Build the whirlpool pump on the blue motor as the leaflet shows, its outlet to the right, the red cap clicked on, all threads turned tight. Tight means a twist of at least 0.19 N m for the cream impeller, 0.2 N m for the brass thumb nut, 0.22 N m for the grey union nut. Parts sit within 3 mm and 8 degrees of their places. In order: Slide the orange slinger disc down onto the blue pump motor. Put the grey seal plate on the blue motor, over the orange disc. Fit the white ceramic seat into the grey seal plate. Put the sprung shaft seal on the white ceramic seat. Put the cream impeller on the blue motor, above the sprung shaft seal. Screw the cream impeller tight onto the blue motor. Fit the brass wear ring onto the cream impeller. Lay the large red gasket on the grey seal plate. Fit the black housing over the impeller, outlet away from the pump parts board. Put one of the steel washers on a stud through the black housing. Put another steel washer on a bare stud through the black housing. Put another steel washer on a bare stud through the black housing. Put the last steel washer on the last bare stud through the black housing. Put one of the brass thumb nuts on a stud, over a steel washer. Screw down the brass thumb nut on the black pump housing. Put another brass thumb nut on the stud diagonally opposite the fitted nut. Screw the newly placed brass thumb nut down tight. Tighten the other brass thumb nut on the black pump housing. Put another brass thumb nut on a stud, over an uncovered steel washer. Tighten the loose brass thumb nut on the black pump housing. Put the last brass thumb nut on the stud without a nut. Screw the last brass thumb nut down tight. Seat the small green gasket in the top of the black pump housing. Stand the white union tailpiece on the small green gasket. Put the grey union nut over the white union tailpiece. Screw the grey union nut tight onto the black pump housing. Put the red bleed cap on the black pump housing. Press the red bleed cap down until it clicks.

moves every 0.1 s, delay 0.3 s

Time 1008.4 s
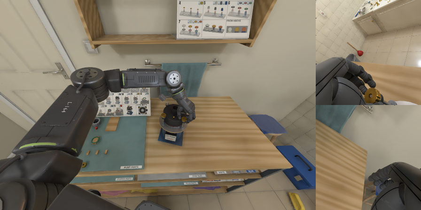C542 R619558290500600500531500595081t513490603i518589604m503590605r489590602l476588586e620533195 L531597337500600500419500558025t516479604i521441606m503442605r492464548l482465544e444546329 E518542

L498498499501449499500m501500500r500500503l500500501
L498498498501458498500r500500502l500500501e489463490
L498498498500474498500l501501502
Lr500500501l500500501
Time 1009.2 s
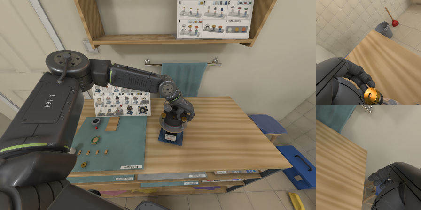C542 R619557290500600500531500595081t513490603i518589604m503590605r489590602l476588586e621533195 L531597337500600500400500503025t513479604i520441606m506442605r492466555l482467549e438533326 E518542

Lt500497500i500504500m500502500
Lt500495500i500506500m500505500
Li500506500
Lt500496500i500502500m499500500
Lt501487496i499508497m499506497r500500499l501500499
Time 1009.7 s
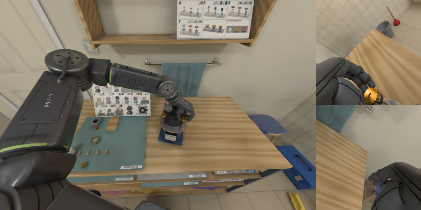C542 R619557290500600500531500595081t513490603i518589604m503590605r489590602l476588586e621533195 L531597337500600500400500502024t513479604i520442606m506442605r492466555l482467550e438532326 E518542

Lt503473488i498514494m499512494r500500497l501500498
Lt504468485i497518493m500516493
Lt502475489i498514495m500512495l501500498
L499499500500502500500i498515495m500513495r500500498l500500498
L499499500500509500500r500500498
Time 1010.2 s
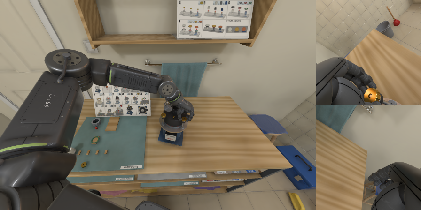C542 R619557290500600500531500595081t513490603i518589604m503590605r489590602l476588586e621533195 L531597337500600500400500502017t513475604i520446605m505445605r492466554l482467549e438532326 E518542

L499499500500517500500t501475490r500500498l500500498
L499499499500519500500
L499499499500518499500t499473488i497516494r500500498l500499498
L498499499500515499500t499470485i497518493m499514493r500500498
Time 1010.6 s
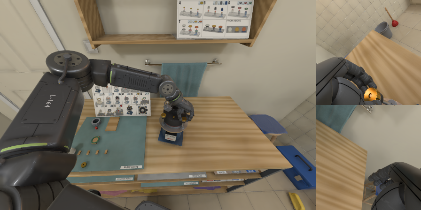C542 R619557290500600500531500595081t513490603i518589604m503590605r489590602l476588586e620533195 L531597337500600500400500506016t515474604i520446605m506446605r492466551l482467547e438533326 E518542

L498499499500514499500t498466483i497520492m499515493l500499498
L498499499500514500500t498465481m499516492r500499498
L499499499500513500500t497466482e506507502
L499499499500511500500i497521491l500499499
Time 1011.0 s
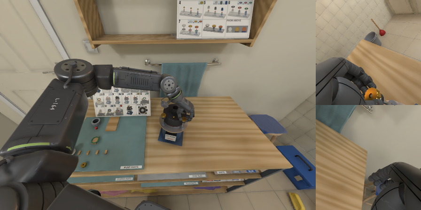C542 R619557290500600500531500595081t513490603i518589604m503590605r489590602l476588586e620533195 L531597337500600500403500524015t518474604i520446605m505447604r492466549l482466545e438539327 E518542

L499499498500508500500
L498499498500506500500t494466482m500514493r499499499
L498499499500505500500
L498499499500505500500t493466482i502522491
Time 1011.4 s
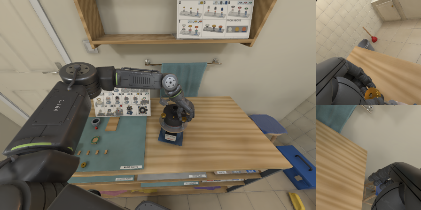C542 R619557290500600500531500595081t513490603i518589604m503590605r489590602l476588586e620533195 L531597337500600500407500536015t519474604i517445605m504448604r492465548l482465543e440541328 E518542

L499499499500505500500
L499499499500507500500t491467482
L499499499500509500500i494514495m500515493
L499499499500509500500t490469483i493509496m501514493
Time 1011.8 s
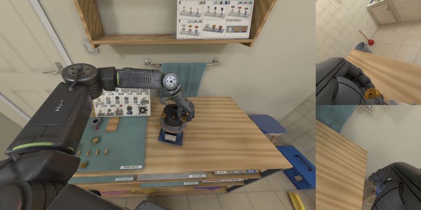C542 R619557290500600500531500595081t513490603i518589604m503590605r489590602l476588586e620533195 L531597337500600500409500541014t519473604i520446605m504448604r491464547l482465543e440542328 E518542

L499499499500508500500t489471485m501513494
L500499500500507500500t489473486i496512495
L500500499500506500500i496515494m501516492
L500500499500505500500t498472486i496516494
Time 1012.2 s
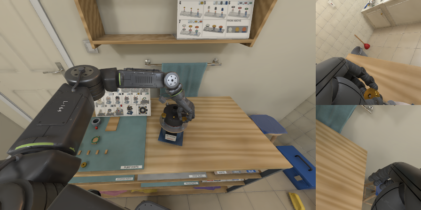C542 R619557290500600500531500595081t513490603i518589604m503590605r489590602l476588586e621533195 L531597337500600500412500548013t517473604i521448605m503446605r491464547l482465543e442544329 E518542

L500500499500505500500t499471485i496517493m501517492
L500499499500507500500t499470485
L500499498500509500500m500516492
L500499498500508500500t500470485
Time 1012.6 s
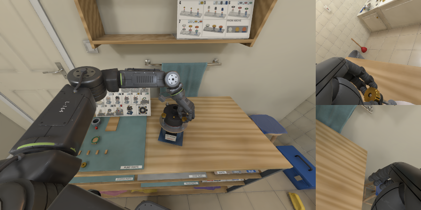C542 R619557290500600500531500595081t513490603i518589604m503590605r489590602l476588586e621533195 L531597337500600500415500553014t510473603i522447605m504446605r491464547l482465543e443545329 E518542

L500500498500506500500i495518493
hold
hold
hold
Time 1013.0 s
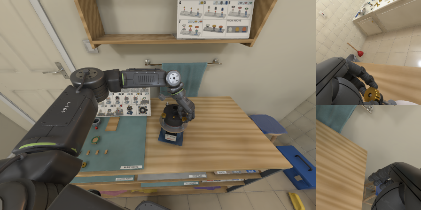C542 R619557290500600500531500595081t513490603i518589604m503590605r489590602l476588586e621533195 L531597337500600500419500559014t511473603i522447605m503447604r491464547l482465543e444546329 E518542

hold
L499499499500500500500
Lt500469484i495519492m502516492
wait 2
Lt499480493i498512496m501510496
Lt499496499i500502499m499502499
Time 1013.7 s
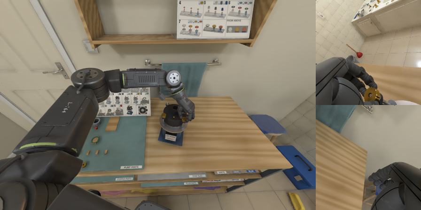C542 R619557290500600500531500595081t513490603i518589604m503590605r489590602l476588586e621533195 L531597337500600500420500560014t511473603i521447605m503447604r491464547l482465543e445546329 E518542

Lt499500500i501500500m499499500
L499500499t499501500i500499500m499498500
Lt499501499i500498500m500498500
L499500499t499502500i500498500m500498500
Lt500505500i499495500m501495500r500500501l500500501
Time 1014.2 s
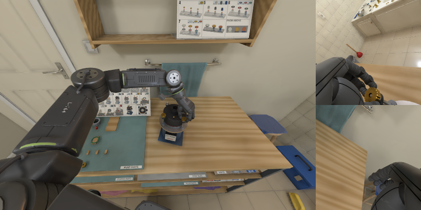C542 R619557290500600500531500595081t513490603i518589604m503590605r489590602l476588586e620533195 L531597337500600500420500560017t512475604i521445605m503446605r491464547l482465543e444546329 E518542

Lt500505500i499497500m502494500r500501503l501502503
Lt501504500m502496500r501503504l500502504
Lt501501501m502500501r500501505l500501502
Ll501501502
Lm501502500r500500503l501501502
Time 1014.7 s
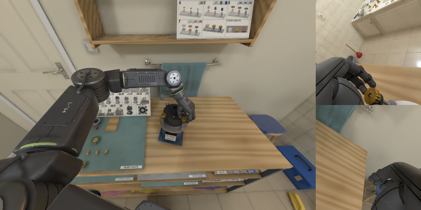C542 R619557290500600500531500595081t513490603i518589604m503590605r489590602l476588586e620533195 L531597337500600500420500560027t511480604i521441606m503441605r491465548l482465544e445546329 E518542

L499499499500495500500r500500502
L500499499501483500500r500500502
L500499498501468500500r500500502l500500501
L500499498501453500500e479471493
